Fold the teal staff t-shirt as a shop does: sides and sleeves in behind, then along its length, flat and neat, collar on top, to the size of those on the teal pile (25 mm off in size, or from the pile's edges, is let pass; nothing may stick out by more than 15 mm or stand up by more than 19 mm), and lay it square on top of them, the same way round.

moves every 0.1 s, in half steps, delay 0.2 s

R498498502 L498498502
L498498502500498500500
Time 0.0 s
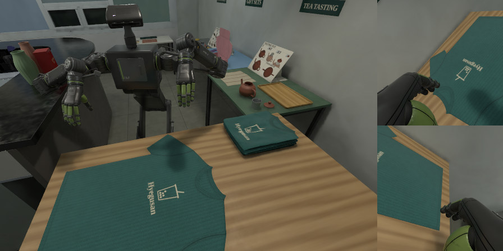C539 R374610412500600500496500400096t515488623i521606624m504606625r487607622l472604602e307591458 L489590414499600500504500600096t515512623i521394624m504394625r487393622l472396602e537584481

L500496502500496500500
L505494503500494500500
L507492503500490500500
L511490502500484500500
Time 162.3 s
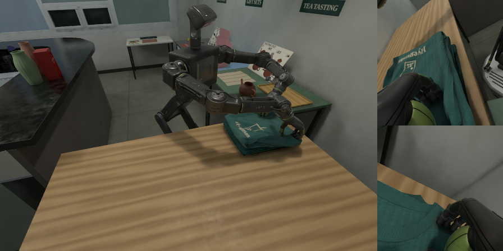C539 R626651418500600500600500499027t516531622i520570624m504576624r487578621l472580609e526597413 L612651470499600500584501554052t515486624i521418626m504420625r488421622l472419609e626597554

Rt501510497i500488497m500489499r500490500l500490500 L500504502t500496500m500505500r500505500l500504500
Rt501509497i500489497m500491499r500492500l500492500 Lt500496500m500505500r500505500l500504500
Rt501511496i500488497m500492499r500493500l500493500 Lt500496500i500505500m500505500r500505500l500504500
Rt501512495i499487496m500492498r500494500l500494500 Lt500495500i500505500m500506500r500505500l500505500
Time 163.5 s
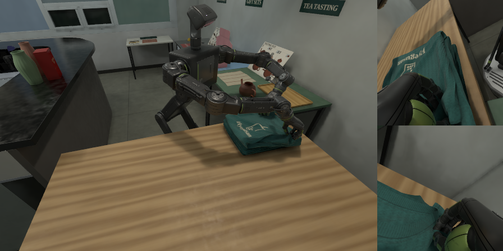C539 R626651418501600500600499500000t517545620i522559625m503558625r487556622l472557610e526597413 L612651470499600500584501554027t515472624i521425625m504436626r488440622l472438609e626597554

Lt500495500i500505500m500506499r500505500l501506500
Rt502520490m501491496 Lt500494500i500501500m501507499r500505500l500506500
Rm501490496 Lt500494500m501507499r500505500l500506500
Ri498481492 Lt500494499m500507499r500506500l500505500
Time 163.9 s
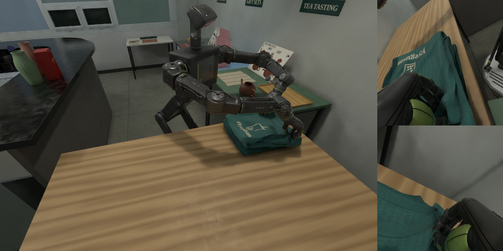C539 R626651418501600500600499500000t518545620i522558625m504558625r487553622l472555610e526597413 L612651470499600500584501554019t515467625i521427626m503440626r488447622l473445610e626597554

Rr500498499l500499500 L501504504t500493499m500502499
Rt501521490 Lt501494500
Lt501495500
Rm500490496 Lt501494500
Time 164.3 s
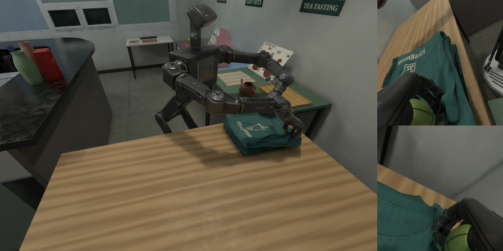C539 R626651418501600500600499500000t518545620i524558625m504557625r487553622l472554610e526597413 L612651470499600500584501554011t514461625i521427625m504443626r488453622l472451610e626597554

Rt501521489l500499500 Lt500494499
Rr501498500 Lt500494499r500498500l500499500
Ri495481492m501490495 Lt502486494i500508499m500505498r500488500l500488500
Rt501522489 Lt503475487i500515497m500509496
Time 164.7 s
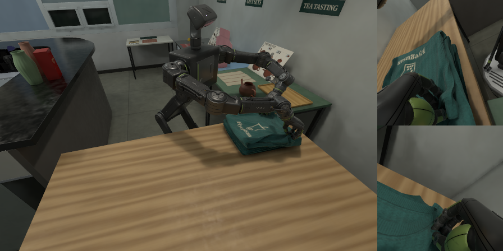C539 R626650418501600500600499500000t518545621i525558625m504557625r487552622l472553610e526597413 L612651470499600500584501554008t515457625i521427625m504442626r488453622l472451610e626597554

Lt505468482i499519495m501512495
Ri498480492 Lt504472484
Ri498479492
Rl500499500
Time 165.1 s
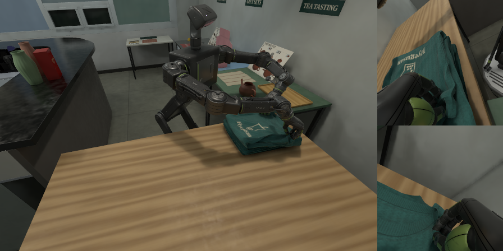C539 R626650418501600500600499500000t517546621i521559626m504556625r488551622l472553610e526597413 L612651470500600500584501554000t517451622i521432625m504441626r488441622l472439610e626597554

Rt502523488m500490495
Rr500498500
hold
hold
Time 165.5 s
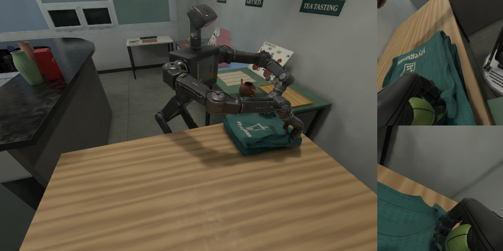C539 R626651418501600500600499500000t515545621i516558626m503555625r488550622l472552610e526597413 L612651470500600500584500554000t517451622i520432625m504441626r488441622l472439610e626597554

Rm502490496
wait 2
R491498497i503478491r500499499 L496498503
R489490498 L494490501
R487480496m500490495l500499500 L490478500
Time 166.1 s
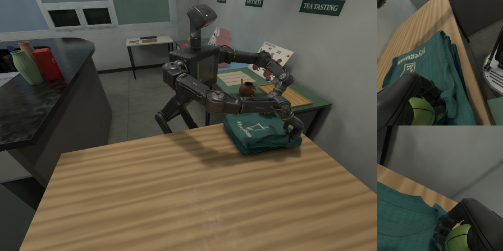C539 R626650418501600500600499500000t516545621i517558626m504555626r488550622l472552610e526596413 L612651470500600500584500554000t517451622i520432625m504441626r488441622l472439610e626597554

R485470497t502524487i492483492m500490495r500499500 L486468499
R485462497i491485493 L484464499t502474485
R485464497r500499500l500499500e494478491 L486466499
R487472498 L489474498
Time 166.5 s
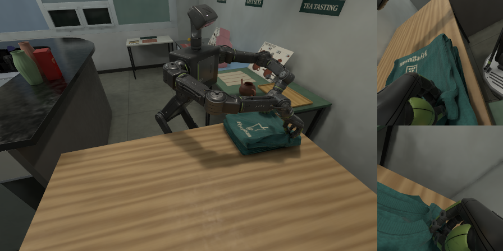C539 R624646417500600500600500499000t517546621i528552625m504553625r488549622l472551610e523594410 L610646470500600500584500554000t517450622i520433625m504441627r488441622l472439610e626595554

R491480497i498482492 L492482499
Rt505523488 L494488499
R498494500i500480491
Rr500499500
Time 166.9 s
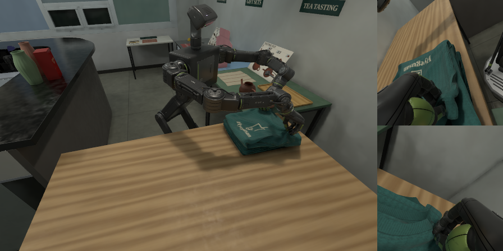C539 R622641417500600500600500499000t513547621i518556626m503554626r488548622l472550610e522591409 L609641470500600500584500554000t517450622i520433625m504441627r488441622l472439610e626593554

Rm501489495
hold
Rl500499500
Rt505524487m502489494
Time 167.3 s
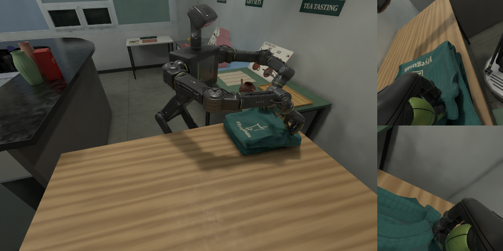C539 R622641417500600500600500499000t514547621i521556626m502554626r488547622l472550610e522591409 L609641469500600500584500554000t517450622i520433625m504441627r488441622l472439610e626593554

hold
hold
Ri498479491
hold
Rm502489494
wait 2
